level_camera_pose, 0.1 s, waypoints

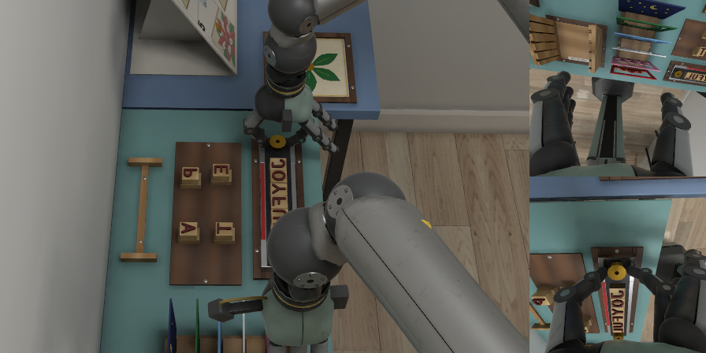R 81 1178 846, -1 100 0, 100 1 8, 27, tips 0 -24 145, 23 94 136, 0 21 146, -23 90 139. L 77 963 397, 0 100 0, -9 0 100, 126, tips 0 76 145, 23 -74 147, 0 -74 147, -23 -74 147. Base. Camera 1214, 4 84 55, 100 -5 0
R520795461499600500600501508027t500500500i500500500m500500500r500500500 L519741349500600500491500600126t500500500i500500500m500500500r500500500 B500500500

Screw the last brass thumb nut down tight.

R520795461499600500574501567028t500501500i500509493m500500501r500513490
